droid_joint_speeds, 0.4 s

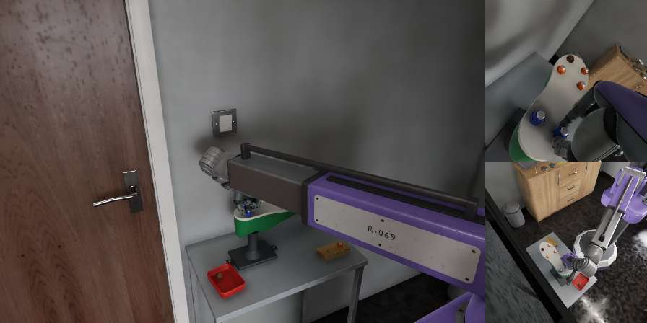R joints -19 86 206 -34 -99 111, 708 116 205, 1 1 -100, -6 -100 -1, 0, tips 14 33 122, 16 61 122, 7 33 70, -8 29 64, -17 31 57. Torso joints 694. Base. Camera -52 488 755, 83 -39 -41, -43 -90 -2

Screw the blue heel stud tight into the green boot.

[0.05, 0.02, 0.071, 0.24, -0.36, 0.64, 1.00, -0.004, -0.039, 0.015, -0.006, 0.042, 0.012, 0.000, 0.000, 0.000, -0.001, -0.001, 0.004, 0.000, 0.000, 0.000, 0.000, 0.000, 0.000, 0.000]
